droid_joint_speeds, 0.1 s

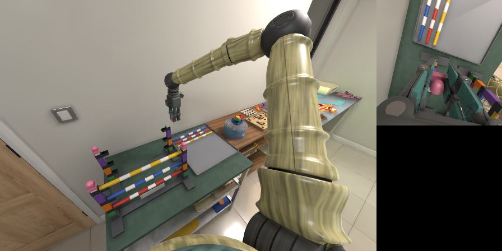R joints 141 35 25 97 -48 -63 -67, 770 -324 321, 0 0 -100, -100 -8 0, 26. Torso joints 678. Base. Camera 126 -45 744, 71 -42 -57, -51 -86 0

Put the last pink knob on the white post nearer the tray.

[-0.04, -0.14, 0.09, -0.02, 0.08, 0.02, 0.07, 0.87, -0.001, 0.000, 0.000, 0.00]
